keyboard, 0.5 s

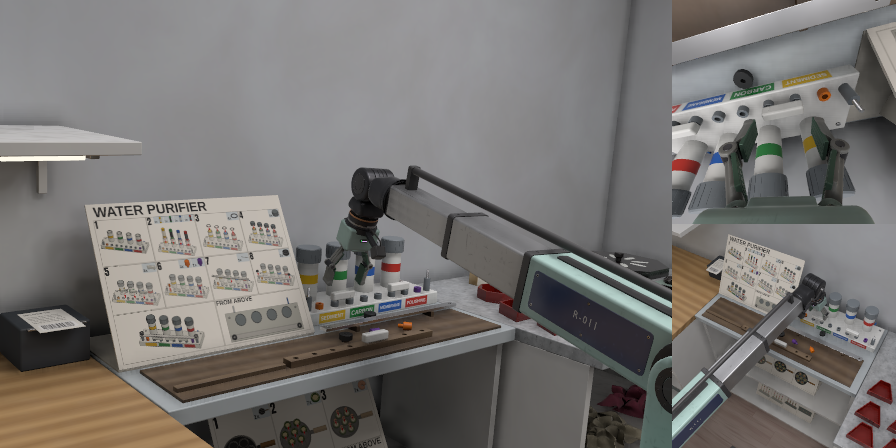R 42 407 1647, -20 95 24, -87 -6 -49, 69. Base. Camera 495, 1 17 99, 100 -6 0

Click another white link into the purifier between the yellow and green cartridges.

> f6 q5 l2
